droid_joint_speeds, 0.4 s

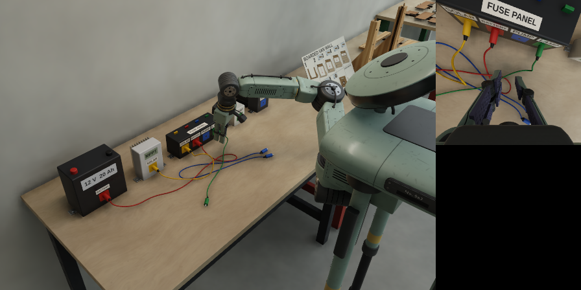R joints 58 109 -75 107 101 -94 36, 723 -24 916, 20 -7 -98, 25 -96 12, 27. Torso joints 551. Base. Camera -128 875 1767, 56 -58 -59, -72 -69 -1

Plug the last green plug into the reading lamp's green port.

[0.02, -0.12, 0.30, 0.66, -0.09, 0.16, -0.93, 0.78, -0.002, 0.000, 0.000, 0.000]
